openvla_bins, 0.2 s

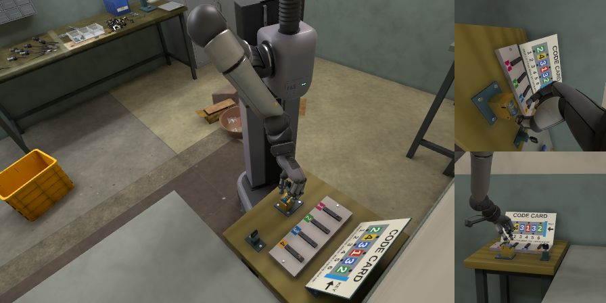R 166 120 745, -21 88 43, 63 46 -62, 15, tips 13 20 105, 12 58 105, 6 36 62, -8 34 55. Base. Camera 695, -11 -71 -70

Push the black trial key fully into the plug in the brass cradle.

120 120 119 124 140 132 48 128 128 128 128 128 128 128 128 128 128 128 128 128 128 128
